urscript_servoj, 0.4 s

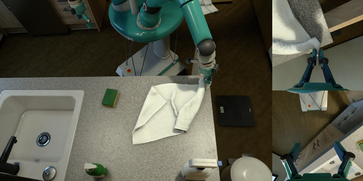R joints -42 36 77 -15 81 46, 435 59 1078, 0 0 -100, 0 100 0, 96. L joints 72 20 84 -18 50 43, 172 718 915, -9 17 -98, -96 -27 4, 5. Torso joints 516. Camera 701 983 1821, -22 -46 -86, -75 64 -15
servoj([-0.7301, 0.6316, 1.3368, -0.2612, 1.4181, 0.8020]) # right
rq_move(0) # right
servoj([1.2615, 0.3536, 1.4605, -0.3129, 0.8722, 0.7457]) # left
rq_move(241) # left
set_torso([0.516])

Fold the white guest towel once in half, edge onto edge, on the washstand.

servoj([1.2692, 0.3415, 1.5303, -0.3304, 0.8671, 0.8844]) # left
rq_move(237) # left
